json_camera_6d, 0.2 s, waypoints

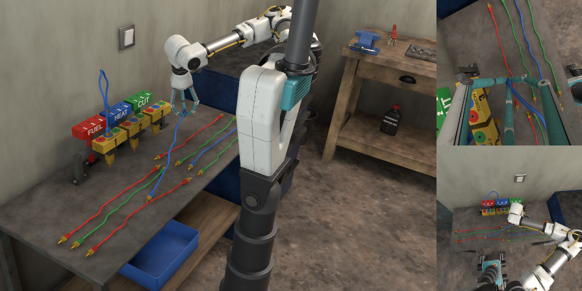R -128 -124 1640, 2 68 73, 17 72 -67, 7, tips 0 -13 196, 8 4 198, -7 3 198. Base. Camera 929, 8 -84 -53
{"arm": {"position": [-0.128, -0.124, 1.640], "rotation": [0.985, -0.136, 0.105, 0.171, 0.721, -0.672], "gripper": 0.007, "thumb": [0.000, -0.013, 0.196], "index": [0.008, 0.004, 0.198], "middle": [-0.007, 0.003, 0.198]}, "base": [0.000, 0.000, 0.000]}

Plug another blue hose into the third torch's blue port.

{"arm": {"position": [-0.154, -0.156, 1.607], "rotation": [0.964, -0.157, 0.217, 0.266, 0.465, -0.845], "gripper": 0.047, "thumb": [0.000, 0.012, 0.186], "index": [-0.035, -0.017, 0.171], "middle": [0.035, -0.017, 0.172]}, "base": [0.000, 0.000, 0.000]}
